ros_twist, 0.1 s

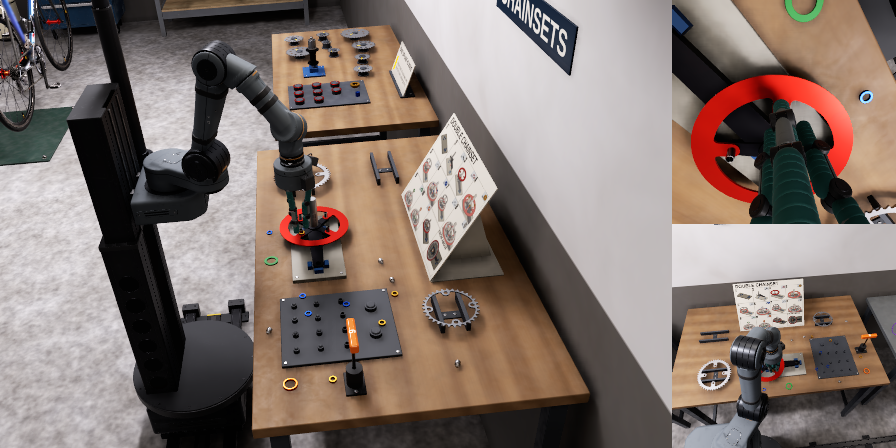R 420 -181 63, 0 0 -100, -100 -9 0, 22. Base. Camera 450 -1658 1070, 4 82 -57, 100 -8 -5

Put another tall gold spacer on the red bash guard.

twist: {linear: {x: -0.127, y: 0.000, z: 0.025}, angular: {x: 0.00, y: 0.00, z: 0.00}}
gripper: {position: 0.022}
cmd_vel: {linear: {x: 0.000, y: 0.000}, angular: {z: 0.00}}
